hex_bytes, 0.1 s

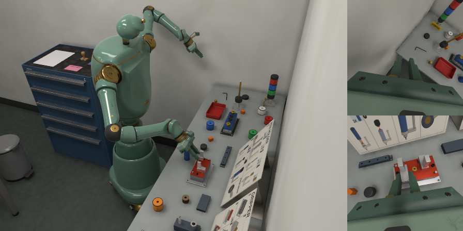R 85 1063 1093, 62 74 -26, -39 0 -92, 19. L 165 880 1942, 65 76 2, 5 -1 -100, 19. Base. Camera 1157, -2 59 81, 100 4 0

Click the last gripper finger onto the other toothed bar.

7F58008217FF7F5801FF3800800800800800800D48800800800
